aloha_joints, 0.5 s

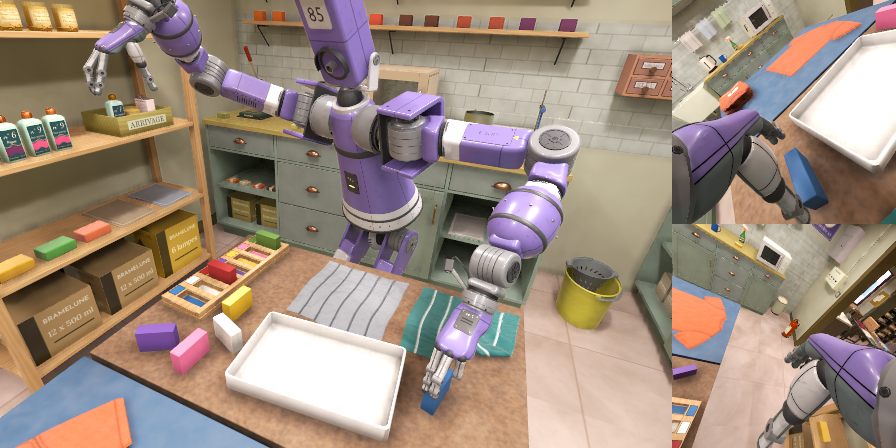R joints 133 44 -63 82 -104 102 -147, 552 -247 1319, 0 0 -100, 100 0 0, 96, tips 15 -12 123, 21 106 124, 4 106 125, -13 107 122. L joints 97 111 -108 110 71 -20 17, 316 521 886, 1 0 -100, -99 -13 -1, 96, tips 15 10 124, 24 -104 125, 7 -104 125, -10 -40 66. Torso joints 459. Base. Camera 818 714 1449, -63 -63 -46, -72 69 4
[1.695, 1.945, -1.893, 1.923, 1.248, -0.352, 0.296, 1.00, 0.015, 0.010, 0.124, 0.024, -0.104, 0.125, 0.007, -0.104, 0.125, -0.010, -0.040, 0.066, 2.313, 0.776, -1.104, 1.428, -1.824, 1.784, -2.567, 1.00, 0.015, -0.012, 0.123, 0.021, 0.106, 0.124, 0.004, 0.106, 0.125, -0.013, 0.107, 0.122, 0.459, 0.000, 0.000, 0.000]

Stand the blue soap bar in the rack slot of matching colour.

[1.733, 1.910, -1.987, 1.912, 1.073, -0.324, 0.458, 1.00, 0.015, 0.010, 0.124, 0.024, -0.104, 0.125, 0.007, -0.104, 0.125, -0.010, -0.041, 0.066, 2.312, 0.776, -1.105, 1.429, -1.824, 1.784, -2.567, 1.00, 0.015, -0.012, 0.123, 0.021, 0.106, 0.124, 0.004, 0.106, 0.125, -0.013, 0.107, 0.122, 0.459, 0.000, 0.000, 0.000]
